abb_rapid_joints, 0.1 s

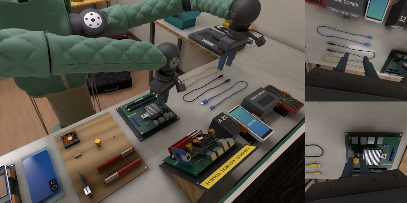R joints 113 -14 -102 90 -67 73 71, 523 417 60, 0 1 -100, 45 -90 0, 18. L joints 51 100 -36 111 101 -102 28, 520 690 169, 0 0 -100, 22 -98 0, 44. Torso joints 512. Camera 975 165 583, -64 29 -71, 39 92 3
T_ROB_R: MoveAbsJ [113.3,-14.2,-102.0,89.5,-66.8,72.9,71.4], vmax, fine, tool0;
T_ROB_R: g_MoveTo 18.4;
T_ROB_L: MoveAbsJ [51.5,99.8,-36.1,111.4,101.4,-102.1,28.4], vmax, fine, tool0;
T_ROB_L: g_MoveTo 43.6;
Set_torso [511.6];

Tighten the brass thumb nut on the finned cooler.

T_ROB_R: MoveAbsJ [117.2,-15.2,-105.2,89.3,-62.3,69.9,97.9], vmax, fine, tool0;
T_ROB_R: g_MoveTo 10.3;
T_ROB_L: MoveAbsJ [51.5,99.8,-36.0,111.3,101.4,-102.2,28.4], vmax, fine, tool0;
